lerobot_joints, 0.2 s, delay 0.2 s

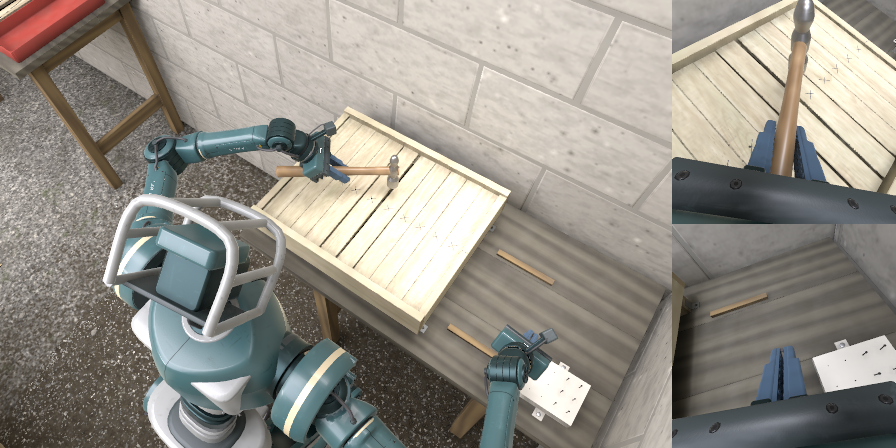R joints 87 100 -101 116 -125 35 41, 456 -487 123, 74 -7 -67, -11 -99 -2, 3. L joints 79 45 -69 105 -98 63 3, 531 86 212, 39 -54 -74, -82 -58 -1, 21. Torso joints 257. Base. Camera -81 -406 1287, 38 34 -86, 60 -80 -5
{"right_j1.pos": 87.3, "right_j2.pos": 99.9, "right_j3.pos": -101.1, "right_j4.pos": 116.1, "right_j5.pos": -124.9, "right_j6.pos": 35.1, "right_j7.pos": 40.9, "right_grip.pos": 2, "left_j1.pos": 78.5, "left_j2.pos": 45.1, "left_j3.pos": -68.8, "left_j4.pos": 105.3, "left_j5.pos": -97.6, "left_j6.pos": 62.7, "left_j7.pos": 3.5, "left_grip.pos": 19, "t1.pos": 256.8, "forward.pos": 0.0, "left.pos": 0.0, "turn_left.pos": 0.0}

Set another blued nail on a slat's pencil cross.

{"right_j1.pos": 91.9, "right_j2.pos": 94.8, "right_j3.pos": -100.3, "right_j4.pos": 124.8, "right_j5.pos": -124.9, "right_j6.pos": 39.9, "right_j7.pos": 43.0, "right_grip.pos": 5, "left_j1.pos": 78.0, "left_j2.pos": 45.6, "left_j3.pos": -68.6, "left_j4.pos": 105.9, "left_j5.pos": -98.0, "left_j6.pos": 61.7, "left_j7.pos": 3.4, "left_grip.pos": 0, "t1.pos": 258.7, "forward.pos": 0.0, "left.pos": 0.0, "turn_left.pos": 0.0}
